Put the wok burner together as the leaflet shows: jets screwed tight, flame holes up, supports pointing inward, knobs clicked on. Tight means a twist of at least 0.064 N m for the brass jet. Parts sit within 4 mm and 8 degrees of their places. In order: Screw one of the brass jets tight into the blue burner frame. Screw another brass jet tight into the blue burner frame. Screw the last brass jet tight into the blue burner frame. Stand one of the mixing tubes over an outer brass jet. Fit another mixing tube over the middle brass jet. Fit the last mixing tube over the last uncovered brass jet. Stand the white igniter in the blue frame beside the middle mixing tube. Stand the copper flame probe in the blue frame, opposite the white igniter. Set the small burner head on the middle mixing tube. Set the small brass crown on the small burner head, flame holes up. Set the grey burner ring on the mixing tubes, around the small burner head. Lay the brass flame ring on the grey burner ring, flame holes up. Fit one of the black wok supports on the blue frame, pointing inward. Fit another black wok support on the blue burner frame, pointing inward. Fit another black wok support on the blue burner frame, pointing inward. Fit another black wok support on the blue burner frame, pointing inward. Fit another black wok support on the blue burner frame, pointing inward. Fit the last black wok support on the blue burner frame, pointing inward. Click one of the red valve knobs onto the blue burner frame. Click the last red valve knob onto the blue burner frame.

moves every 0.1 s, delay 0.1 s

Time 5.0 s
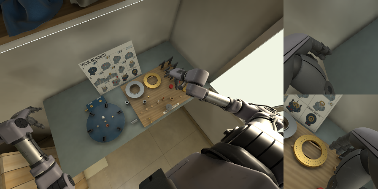C569 R547657333500600500447500585096t515488623i526605624m505606625r484606622l460602603e627615265 L349653272499600500552500415096t515512623i526395624m505394625r484394622l460398603e413634196

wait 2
Rr501490501l500498501
Rr504458494l505476507
Rr505437467l511447495
Rr503449447l512440467
Rr501478457l507462454
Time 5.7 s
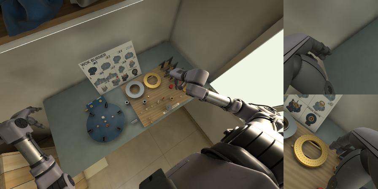C569 R547657333500600500447500585096t515488623i526605624m505606625r488562613l466574610e627615265 L349653272499600500552500415096t515512623i526395624m505394625r484394622l460398603e413634196

Rr500496479l501490466
Rr500499493l499502485
Rr500500495l500501494
R500498500r500501497e500498500 L500498500
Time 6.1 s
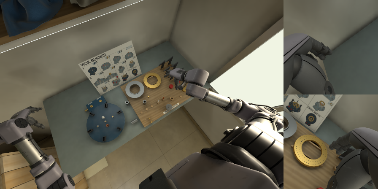C569 R547657333500600500447500585096t515488623i526605624m505606625r489539569l473538563e627615265 L349653272499600500552500415096t515512623i526395624m505394625r484394622l460398603e413634196

R500492500e500492500 L500492500e500492500
R500483500l500500499e500483500 L500483500e500484500
R500476500e503473503 L500476500e499478500
R500472500e507461509 L500472500e498476501
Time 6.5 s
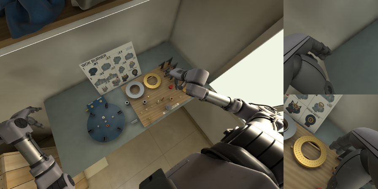C569 R547656333500600500447500585096t515488623i526605624m505606625r489540566l473538560e628613266 L349652272500600500552500415096t515512623i526395624m505394625r484394622l460398603e413633196

R501475500e506466507 L500475500e499478501
R500477500e502474502 L500477500e500478501
R500479500e500479499 L500479500e500478500
R500479500e499479499 L500479500e500478500
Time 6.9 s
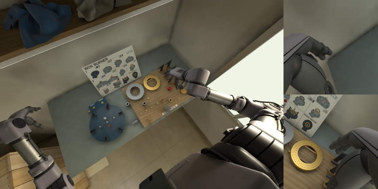C568 R552651340500600500448500585096t515488623i526605624m505606625r489540566l473538560e634606274 L354647279499600500552500415096t515512623i526395624m505394625r484394622l460398603e417629203

R500479500e499481499 L500480500e500478500
R500481500e497486496 L500481500e501479500
R500487500e492498491 L500488500e502483499
hold
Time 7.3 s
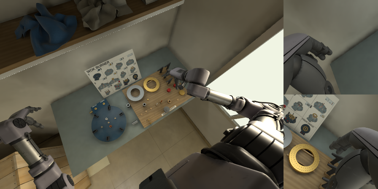C569 R551655333500600500447500585096t515488623i526605624m505606625r489540566l473538560e633611268 L354651270500600500553500415096t515512623i526395624m505394625r484394622l460398603e417633195

L500500500
hold
hold
hold
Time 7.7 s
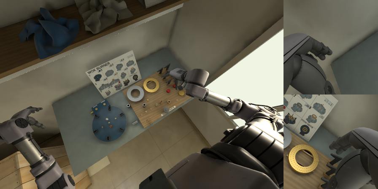C569 R551655334500600500448500585096t515488623i526605624m505606625r489540566l473538560e631613265 L353651273500600500552500415096t515512623i526395624m505394625r484394622l460398603e416632197

R497508493500495500500t500502501i500498501m500498500 L500505488496500499500
R494518486500489500500t500506501i499495501m500494500 L500510476491499499500
R491530476500483500500t500509501i499491501m500491500 L499513468489499499500
R489536472500479500500t500510501i499490500m500489500 L500511470490499499500
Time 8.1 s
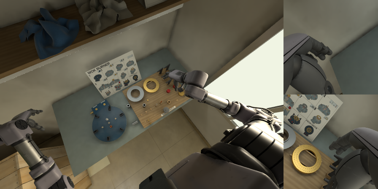C569 R550659331500600500441500581096t515490624i526603625m505604625r489540566l473538560e630617262 L353653268500600494552494415096t515512623i526395624m505394625r484394622l460398603e416633194

R487543467500475500500t500510500i499490500m500489500 L500511469489499498500
R485544465500473500500t500510500i499490500m500489500 L500510470489499498500
R486546464500473500500t500511500i499490500m500490500 L501509471489499498500
R486546464500473500500t500511500i499490500m500489500 L501508470489499499500
